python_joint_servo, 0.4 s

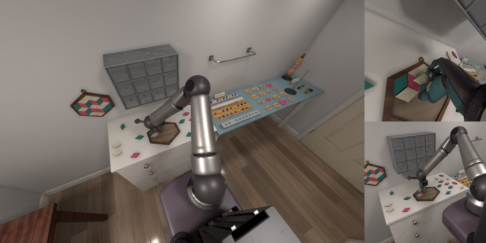R joints 19 59 43 103 74 -54 -59, 581 60 48, -1 0 -100, 85 -52 -1, 17, tips 17 24 107, 17 68 108, 6 44 66, -9 41 59, -21 40 54. Torso joints 766. Base. Camera 12 122 796, 57 -26 -78, -42 -91 0
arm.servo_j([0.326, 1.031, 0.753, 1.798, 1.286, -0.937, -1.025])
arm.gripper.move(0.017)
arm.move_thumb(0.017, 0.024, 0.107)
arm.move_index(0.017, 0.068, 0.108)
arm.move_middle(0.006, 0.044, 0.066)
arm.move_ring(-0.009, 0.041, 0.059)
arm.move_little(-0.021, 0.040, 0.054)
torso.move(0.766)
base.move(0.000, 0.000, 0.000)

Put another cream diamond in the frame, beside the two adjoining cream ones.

arm.servo_j([0.439, 1.062, 0.706, 1.745, 1.211, -0.821, -1.114])
arm.gripper.move(0.002)
arm.move_thumb(0.017, 0.027, 0.106)
arm.move_index(0.017, 0.064, 0.107)
arm.move_middle(0.006, 0.044, 0.067)
arm.move_ring(-0.010, 0.041, 0.059)
